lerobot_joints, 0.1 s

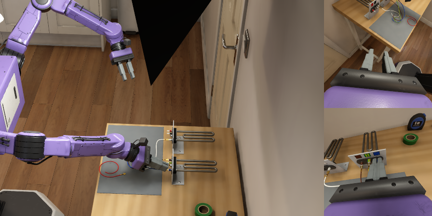R joints 115 31 44 88 23 42 91, 739 -202 869, 89 0 -46, 0 -100 0, 2. L joints 156 40 4 97 27 -53 106, 569 265 946, 36 -66 -67, -88 -47 0, 28. Torso joints 608. Camera 728 -1536 2205, 0 78 -62, 100 3 3
{"right_j1.pos": 115.0, "right_j2.pos": 31.3, "right_j3.pos": 44.3, "right_j4.pos": 87.9, "right_j5.pos": 22.9, "right_j6.pos": 42.1, "right_j7.pos": 91.0, "right_grip.pos": 2, "left_j1.pos": 155.7, "left_j2.pos": 39.8, "left_j3.pos": 4.4, "left_j4.pos": 97.3, "left_j5.pos": 27.0, "left_j6.pos": -52.6, "left_j7.pos": 105.7, "left_grip.pos": 29, "t1.pos": 608.3}

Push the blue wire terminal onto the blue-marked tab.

{"right_j1.pos": 115.1, "right_j2.pos": 32.4, "right_j3.pos": 44.6, "right_j4.pos": 89.9, "right_j5.pos": 19.3, "right_j6.pos": 43.8, "right_j7.pos": 92.7, "right_grip.pos": 0, "left_j1.pos": 155.8, "left_j2.pos": 39.9, "left_j3.pos": 4.3, "left_j4.pos": 97.4, "left_j5.pos": 27.0, "left_j6.pos": -52.7, "left_j7.pos": 105.7, "left_grip.pos": 29, "t1.pos": 608.4}
